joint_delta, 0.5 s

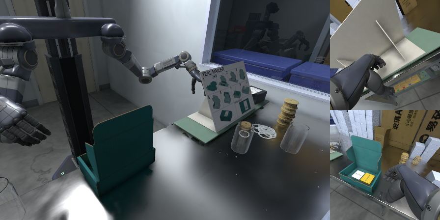R joints 48 40 -20 112 61 -105 16, 457 -241 947, 4 50 -86, 99 9 10, 42, tips 15 18 124, 21 75 125, 4 75 125, -13 76 121, -28 78 109. L joints 91 50 -47 84 66 -75 -33, 435 565 852, 21 1 -98, -98 -1 -21, 75, tips 15 -1 124, 21 -92 125, 4 -92 125, -13 -92 122, -27 -91 108. Torso joints 465. Base. Camera 1018 -271 1275, -63 60 -49, 67 74 5

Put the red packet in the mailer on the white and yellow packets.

R499501499501499499502500t500499500i500500500m500500500r500499500l500500500 L500500500497501501498499t500499500i500500500m500501500r500500500l499497498 B500549500
